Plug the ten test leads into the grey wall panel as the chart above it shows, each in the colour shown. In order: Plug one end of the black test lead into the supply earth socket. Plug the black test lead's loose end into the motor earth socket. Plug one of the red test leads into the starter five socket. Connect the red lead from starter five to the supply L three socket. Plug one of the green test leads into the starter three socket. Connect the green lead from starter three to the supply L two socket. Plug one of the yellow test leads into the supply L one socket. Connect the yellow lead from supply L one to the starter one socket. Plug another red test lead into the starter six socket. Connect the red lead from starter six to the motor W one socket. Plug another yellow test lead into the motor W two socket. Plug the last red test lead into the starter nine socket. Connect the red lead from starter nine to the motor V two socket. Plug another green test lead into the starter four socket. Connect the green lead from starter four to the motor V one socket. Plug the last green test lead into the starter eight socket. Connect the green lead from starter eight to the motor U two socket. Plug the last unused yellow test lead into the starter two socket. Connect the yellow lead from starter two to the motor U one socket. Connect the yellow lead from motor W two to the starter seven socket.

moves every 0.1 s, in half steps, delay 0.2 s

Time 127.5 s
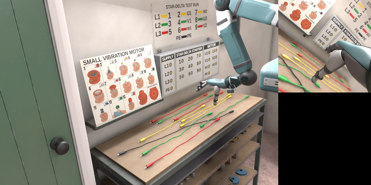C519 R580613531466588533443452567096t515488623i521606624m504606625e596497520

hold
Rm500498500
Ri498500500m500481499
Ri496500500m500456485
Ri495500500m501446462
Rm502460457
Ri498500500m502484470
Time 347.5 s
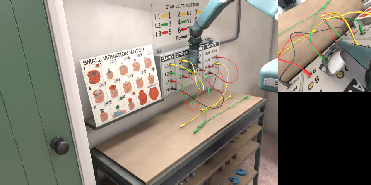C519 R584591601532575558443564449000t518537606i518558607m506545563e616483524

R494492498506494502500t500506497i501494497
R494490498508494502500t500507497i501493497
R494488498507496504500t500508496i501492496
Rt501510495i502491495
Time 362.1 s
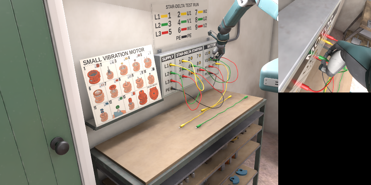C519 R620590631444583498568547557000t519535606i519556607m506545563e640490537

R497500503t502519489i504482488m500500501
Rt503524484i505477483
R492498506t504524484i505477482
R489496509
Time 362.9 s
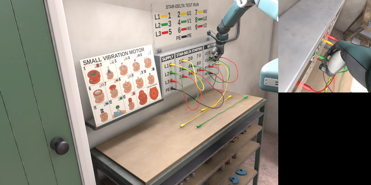C519 R618590632444583497567548556000t518537605i519556607m506545563e640492537

R486496515t504524484
R486496513502496499500
R485494510
hold
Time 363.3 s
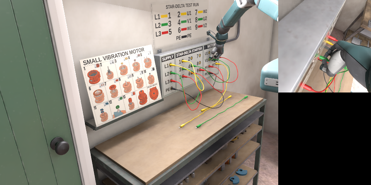C519 R618590633444583497567548557000t516537605i519557607m506545562e639492538

hold
R490496508
R490498506
R487500511
R482502514
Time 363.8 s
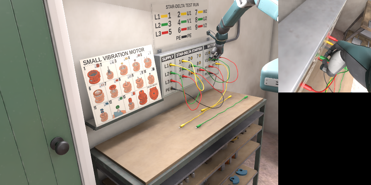C519 R618590633444583498567547557000t516538605i518557607m506545562e639492537

R480502513
R482504512
hold
hold
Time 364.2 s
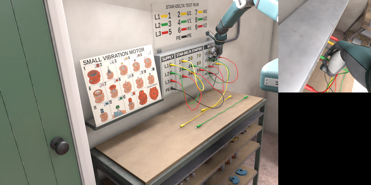C519 R616590633444583498567547557000t516538604i518557607m506545562e639493538

R493502504t503512493i503486492
R498502499t499500500i500499500
Rt500498500i500501500
R496502499t500496500i500503499
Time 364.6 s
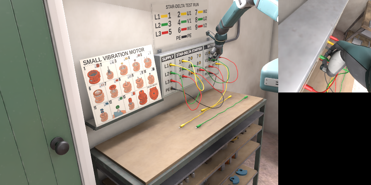C519 R617590633444583498567547558000t516537604i518558608m506545562e639492538

Rt500492502i499508499m500499503
Rt501490503i499509499m500499507
R502498501t501495501i499506500m500499508
R504498499500502500500i500501500m500500506
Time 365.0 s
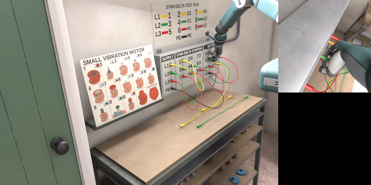C519 R616591633444583497567547558011t516529606i517566607m506544566e639492538

R511492497t501501500m500500505
R519484491500504500500t501500500
R540478467500506500500
R562474442500508500500
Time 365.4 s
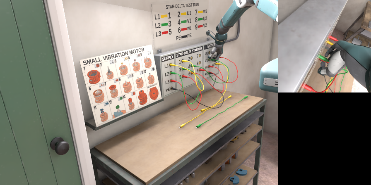C519 R618589632444583498567547557013t517527606i517567607m506543573e640490537

R562484418501506498500
R546500401502500499500t500501500
R519520395505490495500t500505499i500495499m500500499
R498532394505484495500t500502500i500498500m500500501
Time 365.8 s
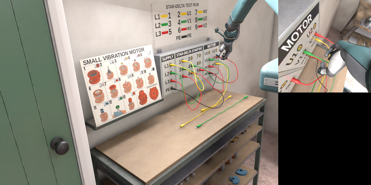C519 R630586616444583502570546555013t517527606i517567607m506543574e645476527

R486540392505482495500t501507498i501493498m500500499
R484540394505480495500t500498501i500500501m500500501
R482540393506478493500t501504498i501495498m500500499
R482540393506478493500t500497501i500503501m500500501
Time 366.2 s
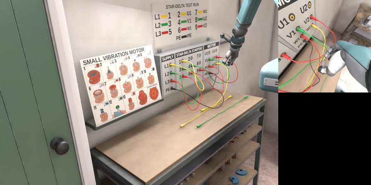C519 R628594594447585499564540566005t518532605i518562606m506543573e644468520

R482540393508478494500
R477540394508478494500
R472542397508474494500i499501501
R466544399508472494500
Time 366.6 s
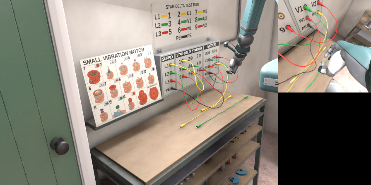C519 R625602571452587496554533578009t518530606i518564607m506543574e642466517

R459546401508468494500
R451546406508464494500
R441546411510460494500
R434548415512456495500
